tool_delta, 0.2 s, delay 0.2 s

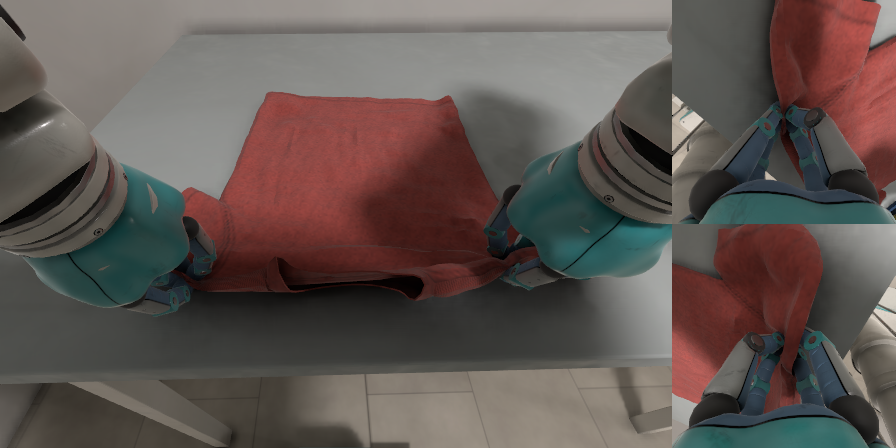R 155 217 155, 4 96 28, -53 26 -81, 0, tips 0 -3 122, 10 0 126, 0 9 127, -6 0 125. L -135 226 145, -2 96 29, -28 -28 92, 1, tips 0 6 124, 6 0 128, 0 -8 125, -9 0 125. Base. Head 0 48. Camera 251, 0 74 67, 100 0 0

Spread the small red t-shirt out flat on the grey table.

R497510508499501500500t500527478i457500459m500455456r539500461 L510498499502500500499t500470475i452500456m500540461r540500460 B500500500 E500499
